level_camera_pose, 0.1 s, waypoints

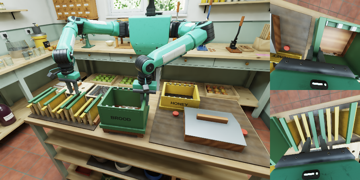R -370 404 662, 0 100 0, -96 0 28, 30. L 35 424 559, 0 100 0, -98 0 20, 14. Camera 587, -2 52 85, 100 4 0
R408601415500600500404500528030 L509606390500600500402500520014

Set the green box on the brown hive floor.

R408608415 L509606390500600500402500520030
